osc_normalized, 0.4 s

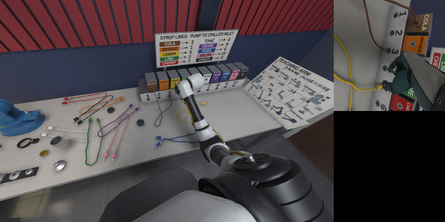R 546 -379 104, 26 -58 -77, 75 63 -22, 16, tips 15 25 124, 15 69 125, 6 43 74, -10 40 66, -21 39 60. Base. Head -25 48. Camera 80 -25 600, 58 -29 -76, -42 -91 2

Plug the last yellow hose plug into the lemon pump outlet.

[0.000, -0.030, -0.012, 0.011, -0.003, 0.000, 0.67, 0.000, 0.000, 0.000, 0.000, 0.000, 0.000, 0.000, 0.000, 0.000, 0.000, 0.000, 0.000, 0.000, 0.000, 0.000, -0.002, -0.014, -0.002, 0.000, 0.000]
